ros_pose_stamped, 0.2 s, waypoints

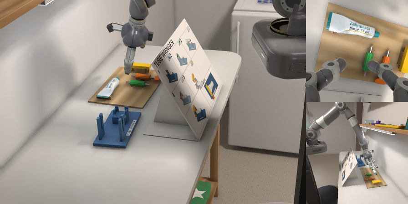R 554 -342 130, 21 -19 -96, -18 -97 15, 40, tips 0 -33 176, 30 121 160, 0 30 178, -30 125 157. Base. Camera 524 1407 911, -3 -88 -48, -100 6 -5
pose: {position: {x: 0.5540, y: -0.3422, z: 0.1299}, orientation: {x: 0.986, y: -0.082, z: 0.114, w: 0.085}}
gripper: {position: 0.0397}
thumb: {thumb_x: 0.0000, thumb_y: -0.0327, thumb_z: 0.1757}
index: {index_x: 0.0303, index_y: 0.1212, index_z: 0.1601}
middle: {middle_x: 0.0000, middle_y: 0.0303, middle_z: 0.1780}
ring: {ring_x: -0.0303, ring_y: 0.1249, ring_z: 0.1568}
base: {forward: 0.0000, left: 0.0000, turn_left: 0.000}

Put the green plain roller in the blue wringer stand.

pose: {position: {x: 0.5363, y: -0.3728, z: 0.1279}, orientation: {x: 0.974, y: -0.156, z: 0.148, w: 0.074}}
gripper: {position: 0.0400}
thumb: {thumb_x: 0.0000, thumb_y: -0.0326, thumb_z: 0.1758}
index: {index_x: 0.0303, index_y: 0.1255, index_z: 0.1559}
middle: {middle_x: 0.0000, middle_y: 0.0307, middle_z: 0.1781}
ring: {ring_x: -0.0303, ring_y: 0.1252, ring_z: 0.1570}
